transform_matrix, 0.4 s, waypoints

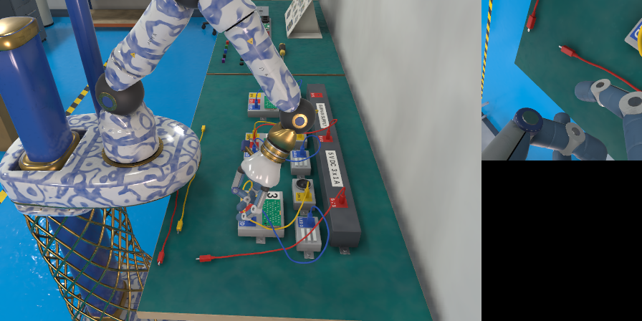R 346 -184 154, -50 -23 -83, 86 -8 -50, 34, tips 0 28 102, 20 12 146, -20 12 147. Base. Camera 400 -826 780, -5 79 -61, 100 5 -2
matrix: -0.047 0.864 -0.502 0.346 0.969 -0.083 -0.232 -0.184 -0.242 -0.497 -0.833 0.154; gripper: 0.034; thumb: 0.000 0.028 0.102; index: 0.020 0.012 0.146; middle: -0.020 0.012 0.147
base: 0.000 0.000 0.000

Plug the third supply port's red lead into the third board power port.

matrix: -0.161 0.763 -0.626 0.294 0.987 0.126 -0.100 -0.206 0.002 -0.634 -0.774 0.042
